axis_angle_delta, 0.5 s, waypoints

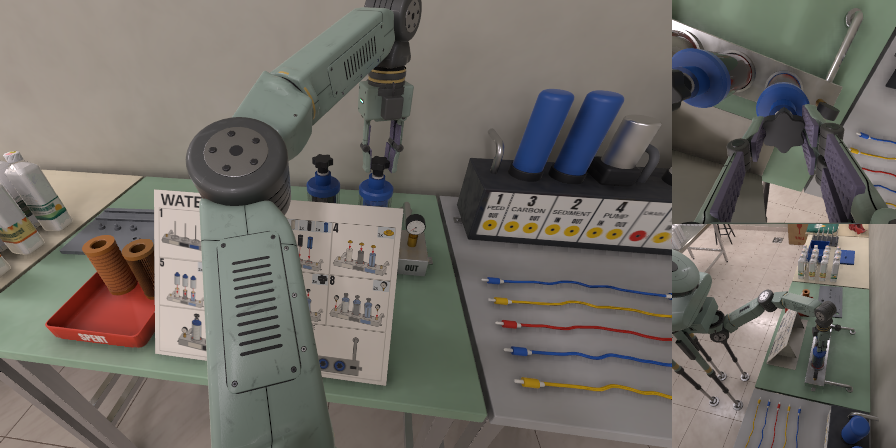R 820 -96 261, 0 0 -100, 21 -98 0, 36. Base. Camera 243 -1 544, 79 -1 -61, -1 -100 0

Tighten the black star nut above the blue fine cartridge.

rotation: 0.00 0.00 -1.00 69.0; gripper: 2.9
base: 0.0 0.0 0.0
